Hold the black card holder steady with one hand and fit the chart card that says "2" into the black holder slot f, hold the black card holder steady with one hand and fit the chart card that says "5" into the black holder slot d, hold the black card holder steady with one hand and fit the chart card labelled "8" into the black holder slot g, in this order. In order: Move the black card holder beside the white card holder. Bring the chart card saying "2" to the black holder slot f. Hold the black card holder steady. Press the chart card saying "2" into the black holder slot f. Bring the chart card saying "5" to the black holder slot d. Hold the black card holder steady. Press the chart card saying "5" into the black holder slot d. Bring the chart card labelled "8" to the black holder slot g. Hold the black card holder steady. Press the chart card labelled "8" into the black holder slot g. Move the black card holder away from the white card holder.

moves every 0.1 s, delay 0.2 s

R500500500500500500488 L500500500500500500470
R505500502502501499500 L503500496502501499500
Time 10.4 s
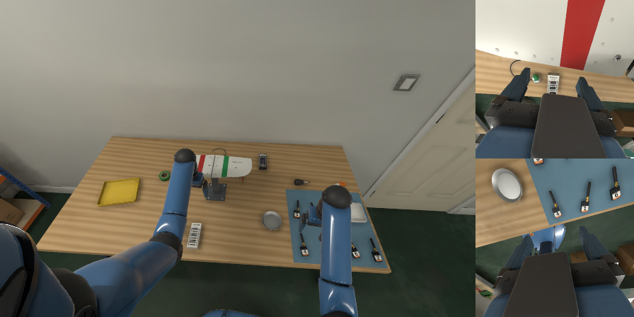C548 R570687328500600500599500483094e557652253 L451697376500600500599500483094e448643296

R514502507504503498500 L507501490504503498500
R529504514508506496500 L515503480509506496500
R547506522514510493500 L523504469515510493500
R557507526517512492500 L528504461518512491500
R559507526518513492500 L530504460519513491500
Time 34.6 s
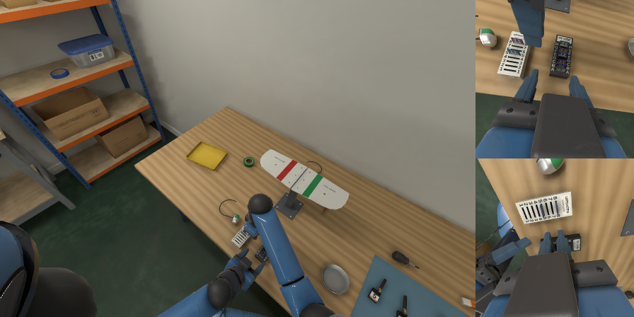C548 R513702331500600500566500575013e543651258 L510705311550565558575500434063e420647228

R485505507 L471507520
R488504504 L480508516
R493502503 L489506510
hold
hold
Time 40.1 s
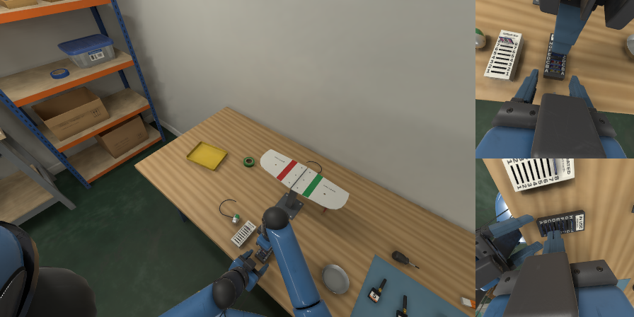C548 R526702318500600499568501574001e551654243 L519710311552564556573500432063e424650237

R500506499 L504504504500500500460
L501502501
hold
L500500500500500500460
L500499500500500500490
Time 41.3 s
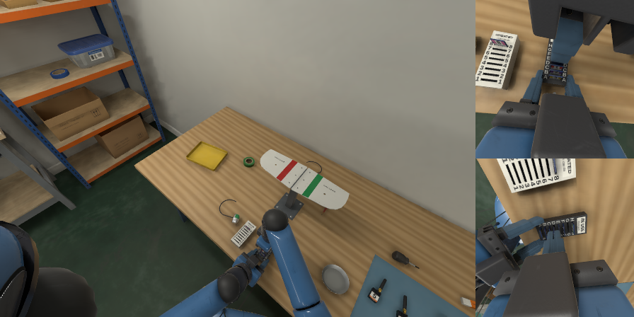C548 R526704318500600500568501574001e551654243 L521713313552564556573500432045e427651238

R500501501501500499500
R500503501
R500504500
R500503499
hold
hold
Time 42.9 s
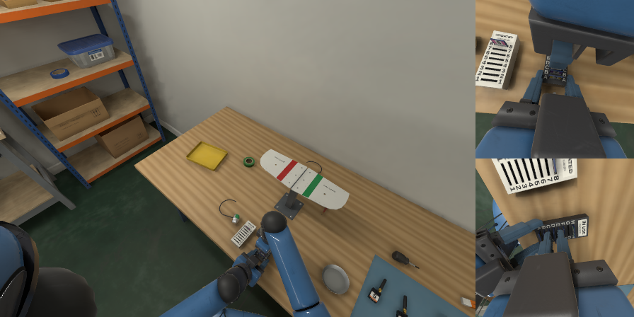C548 R526707318500600500568500574013e551654242 L521713313552564556573500432045e427651238

R500496500
R500492501
R501492502
R503494503
R504497504
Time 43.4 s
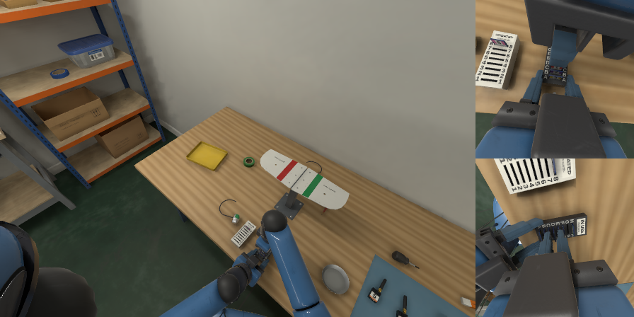C548 R526705319500600500568499574013e551654243 L521713313552564556573500432045e427651238

R504500505
R503504503
R501507501
R500509500
R500508500
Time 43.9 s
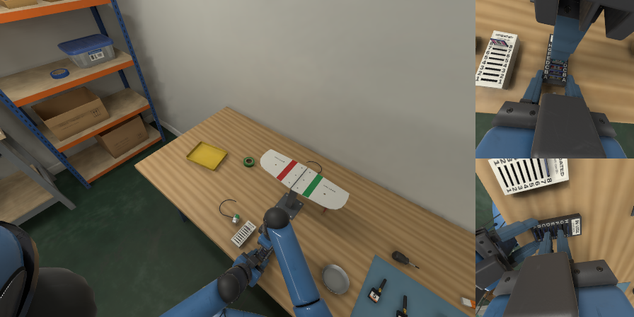C548 R528706320500600500568500574013e551654244 L521713313552564556573500432045e427651238

R501507499
R501504500
hold
R500504499
hold
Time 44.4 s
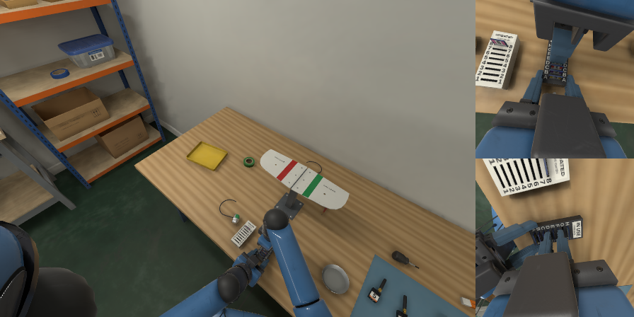C548 R528707321500600500568500574013e551654244 L522713313552564556573500432045e427651239

hold
R501498499 L500499500500500500518
R501493500
R499489501
R497488503
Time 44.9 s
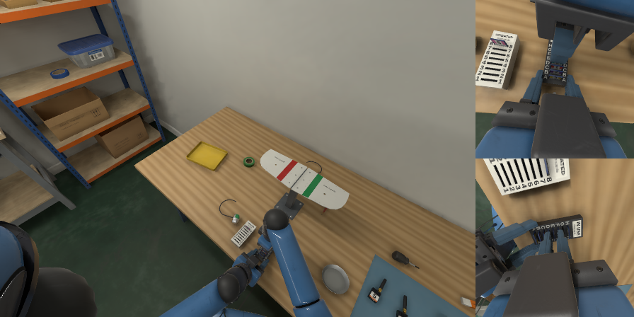C548 R528706320500600500568500574013e551654244 L521713313552564556573500432049e427651238

R492490509
R487493514 L499500499
R485495516 L497497497
R485496517 L494492495
R485497517 L487486493
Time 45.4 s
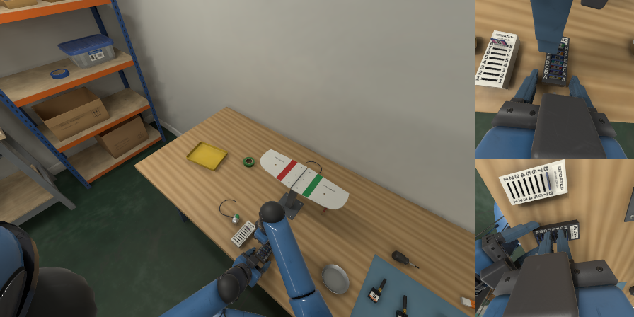C548 R523702326500600500568499574013e548653250 L521712313552564556573500432063e426651238

R484499516 L479481493
R485501516 L468481503500499500500
R485503516 L460485514
R485505516 L460495522
R486506516 L463503525
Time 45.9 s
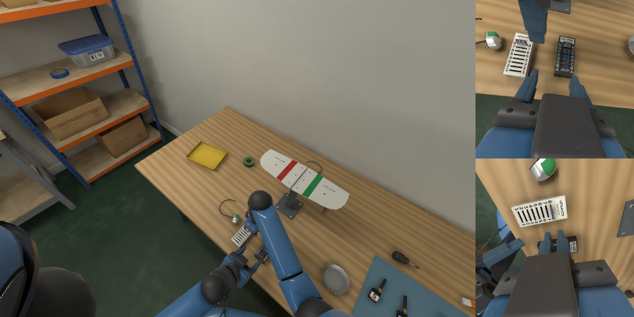C548 R515702335501600500568499573013e543650261 L507704313552565556573500432063e421647226

R489505513 L471508521501499500500
R493504509 L481508516
R496502504 L490505509
hold
R500500500500499500500
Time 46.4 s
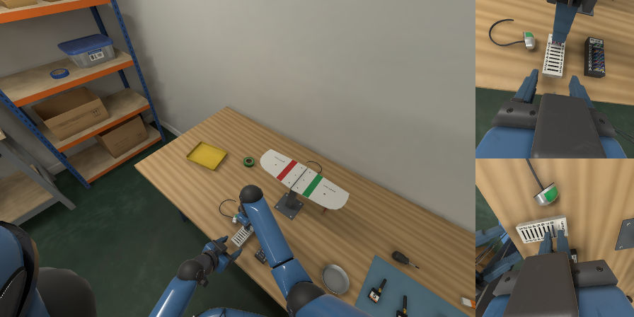C548 R509704341500600500568500573013e540647267 L493707323552564557574500433063e433647218

R500500500
L500500500
L500501501
R500502499 L503505503500499501500
R499504498500499501500 L506509506
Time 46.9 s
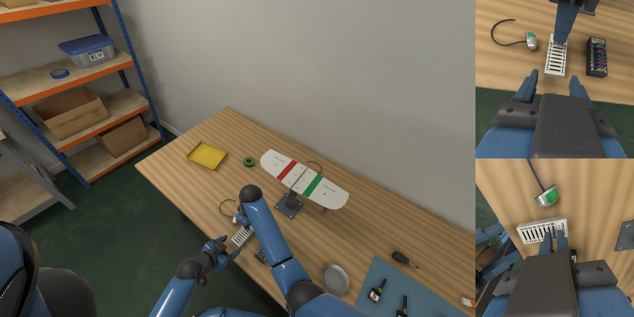C548 R509704341500600500567500574013e540647267 L493707323552564557574500433063e434647218

R499507498 L509512509
R500510499 L509512511499500500460
R500509500 L507509508499500500460
R500505501 L504504504500500500460
R500502500 L502501501
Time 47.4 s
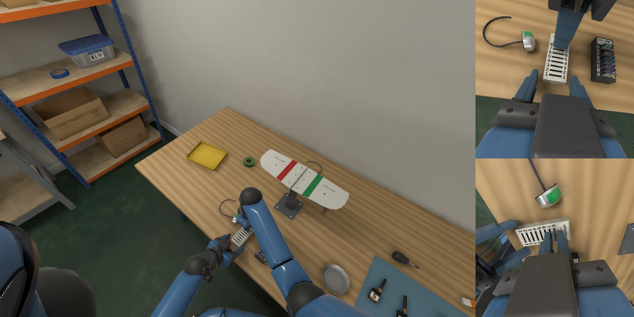C548 R509709340500600500567500575013e540647266 L497713327551565557575500434063e435650225

hold
L500500500500500500460
R500499500500500500487 L499500500500500500490
L499500500500500500490
L500500500500500500490
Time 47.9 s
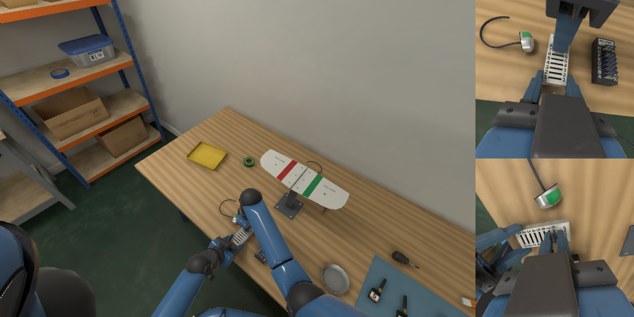C548 R509709340500600500567500575013e540647267 L498713328551565557575500433045e435650226

hold
hold
R500500500
hold
hold
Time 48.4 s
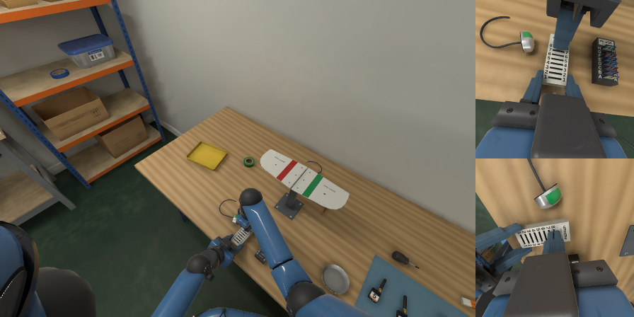C548 R509709340500600500567500575001e540647267 L498713328551565557575500434045e435650226

R500494500
R500488500
R500481500
R500478500 L500500500500500500518
R500483500
R500490500
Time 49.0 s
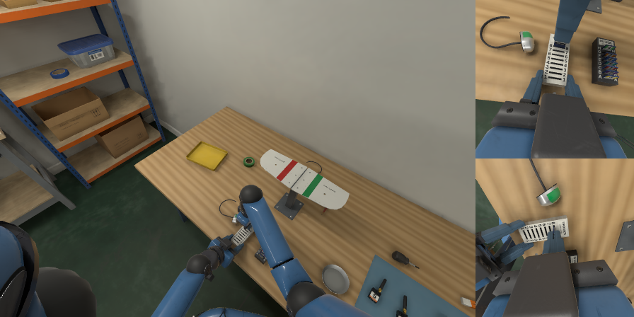C548 R509702340500600500567500575001e540647267 L498713328551565557575500433045e435650226

R500495500
hold
R500499500
hold
hold
hold
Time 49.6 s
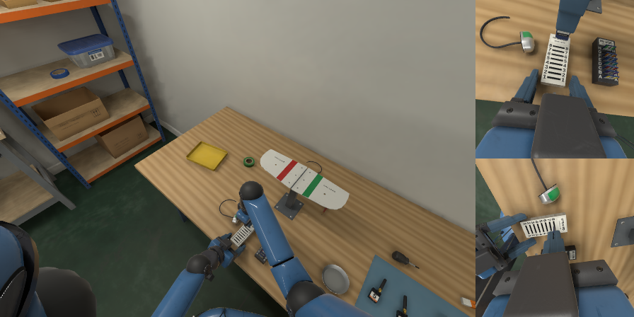C548 R509699340500600500567500575001e540647267 L498713328551564557575500434063e435650226

R500499500 L497496497
R501498499 L495492493
R504498496 L494486486
R510498491 L497481480
R522496483 L512481474
R533496476 L528485471500501501500
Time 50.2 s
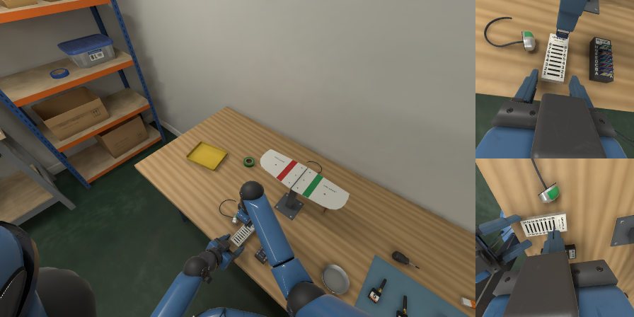C548 R510698339500600500567500575001e541648265 L496708323551565557575500434063e431647220

R537500473500501500500 L539494474
R536504473 L542504479
R528505479 L534509485500500499500
R519505486 L522508488
R509503493 L510505493
